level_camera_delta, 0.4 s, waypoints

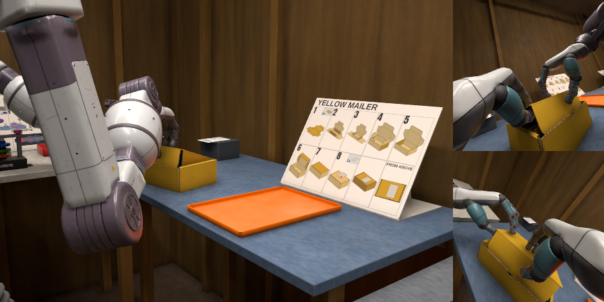R -195 241 1337, 6 94 32, 35 -32 88, 43, tips 22 27 153, 29 90 154, 6 91 154. L -253 243 1424, 81 55 -20, -59 78 -21, 14, tips 18 -38 153, 25 -72 153, 6 -73 153. Base. Camera 362, 0 19 98, 100 0 0

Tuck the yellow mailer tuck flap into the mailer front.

R500502500499500500501t499501500i501500500m500500500 L480495505500500500516t504504500i503491501m500491502 B500500500
